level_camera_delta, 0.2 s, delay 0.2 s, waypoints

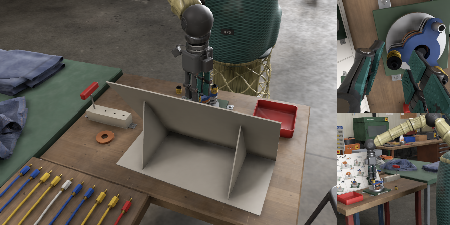R 56 544 784, 0 100 0, 75 0 66, 38. Camera 658, -4 62 78, 100 7 0

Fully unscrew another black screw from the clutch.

R500500500500499500462
